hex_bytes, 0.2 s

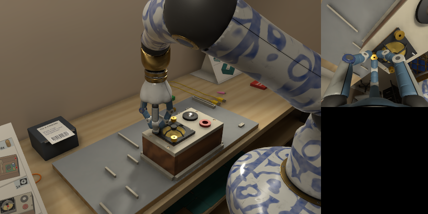R -12 446 684, 0 100 1, 84 0 -54, 12, tips 0 -15 147, 12 7 147, -12 7 146. Base. Camera 584, 0 49 87, 100 0 0

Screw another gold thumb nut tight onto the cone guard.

8007FF7FF8047FB99BE858007A982687383B8337A783682F800800800
